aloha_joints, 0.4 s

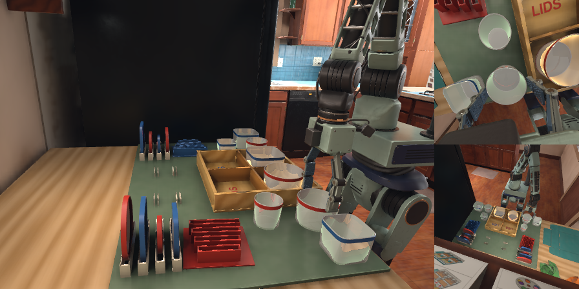R joints -37 25 0 124 0 31 37, 344 236 86, 0 0 -100, 0 -100 0, 102. Torso joints 422. Base. Camera 718 786 408, -20 -93 -32, -98 19 4
[-0.650, 0.439, -0.004, 2.163, -0.005, 0.541, 0.652, 0.74, 0.422, 0.000, 0.000, 0.000]

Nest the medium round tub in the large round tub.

[-0.649, 0.416, -0.004, 2.160, -0.005, 0.567, 0.650, 0.68, 0.422, 0.000, 0.000, 0.000]
